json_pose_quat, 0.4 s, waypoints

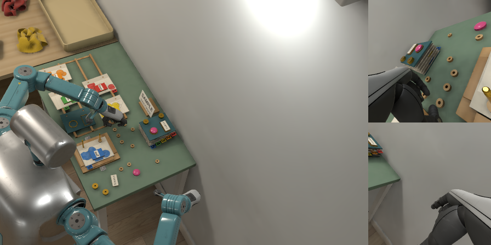R 468 -413 175, 0 0 -100, 100 -9 0, 72, tips 15 -12 123, 16 106 124, 6 44 74. L 554 128 24, 0 0 -100, -77 64 0, 13, tips 17 -27 106, 17 -67 108, 6 -43 74. Base. Camera -115 -720 1665, 47 33 -82, 70 -70 12
{"right": {"position": [0.468, -0.413, 0.175], "rotation": [0.001, 0.737, 0.676, 0.002], "gripper": 0.072, "thumb": [0.015, -0.012, 0.123], "index": [0.016, 0.106, 0.124], "middle": [0.006, 0.044, 0.074]}, "left": {"position": [0.554, 0.128, 0.024], "rotation": [0.000, -0.425, 0.905, 0.001], "gripper": 0.013, "thumb": [0.017, -0.027, 0.106], "index": [0.017, -0.067, 0.108], "middle": [0.006, -0.043, 0.074]}, "base": [0.000, 0.000, 0.000]}

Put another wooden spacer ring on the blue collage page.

{"right": {"gripper": 0.071}, "left": {"position": [0.551, 0.124, -0.007], "index": [0.018, -0.066, 0.108]}}
